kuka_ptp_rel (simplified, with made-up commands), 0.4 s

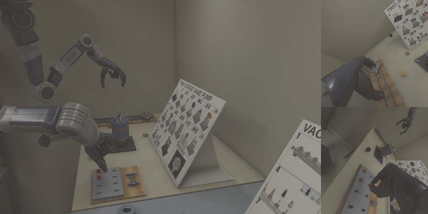R joints 32 -5 -4 98 44 -94 -113, 367 -207 918, 29 4 -96, 13 99 8, 0, tips 14 38 124, 16 53 126, 7 44 64, -10 42 57, -21 41 52. L joints 30 14 3 113 19 -95 -25, 434 342 1069, 1 -1 -100, -100 0 -1, 81, tips 15 1 124, 24 -95 125, 6 -95 125, -10 -41 66, -21 -39 60. Torso joints 752. Base. Camera 383 -959 1308, 21 94 -27, 97 -22 -2

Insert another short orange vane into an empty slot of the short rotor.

R: PTP_REL {A1 -7.54, A2 -1.97, A3 -10.66, A4 9.41, A5 -8.24, A6 19.23, A7 27.50}
R: SET_thumb({thumb_x 0.1, thumb_y 5.8, thumb_z -2.3})
R: SET_index({index_x -0.1, index_y -2.6, index_z -1.4})
R: SET_middle({middle_x 0.0, middle_y 1.0, middle_z 0.0})
R: SET_little({little_x -0.6, little_y 0.9, little_z 0.0})
L: PTP_REL {A1 -0.05, A2 0.01, A3 -0.04, A4 0.00, A5 -0.06, A6 0.02, A7 0.06}
L: GRIP(80.8)
